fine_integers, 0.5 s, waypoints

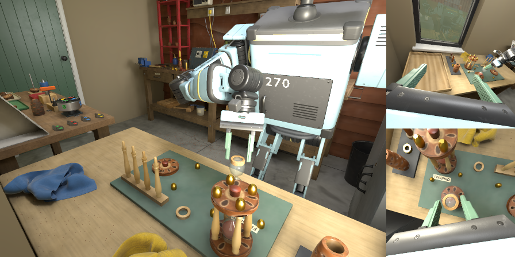R 505 -12 931, 33 14 -93, 41 -91 1, 46. L 297 481 1145, 87 -37 -32, -38 -92 3, 110. Base. Camera 962 191 1230, -72 -57 -40, -62 79 -1
50493,-1232,93121,-29563,-6294,-5495,4576,29680,48141,114500,23315,-4313,16535,11000,0,0,0

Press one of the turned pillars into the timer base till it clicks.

51785,-2681,96293,-29640,-6033,-5504,4576,29680,48143,114498,23316,-4313,16536,11000,-9,-9,-1
